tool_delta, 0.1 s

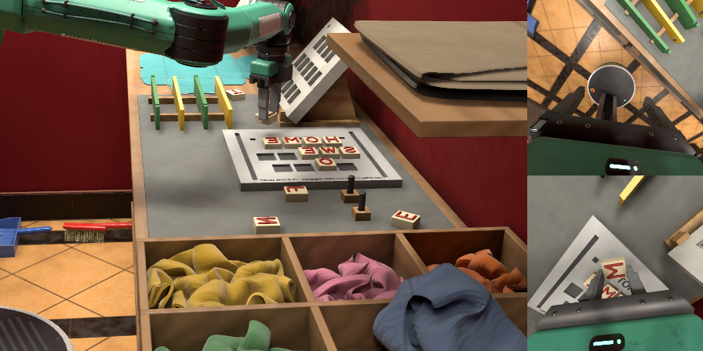R 34 555 1799, -1 100 0, 46 0 89, 41. L -417 352 1940, 0 100 0, 64 0 -77, 110. Base. Camera 636, 1 37 93, 100 -4 0

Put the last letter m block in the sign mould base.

R482484499500500534490 L500500500
